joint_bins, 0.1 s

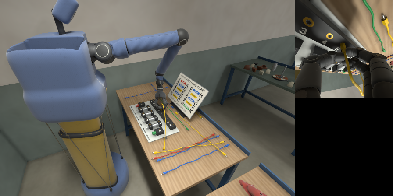R joints -30 102 -29 117 -58 -1 -127, 156 -668 921, -50 2 -86, -43 -87 23, 0, tips 0 -6 155, 15 13 159, -15 4 156. Torso joints 924. Base. Camera -976 -467 1847, 82 -5 -57, -8 -100 -2

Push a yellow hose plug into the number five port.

128 128 128 128 128 128 128 44 128 125 128 128 131 128 128 129 128 128 128 128 128
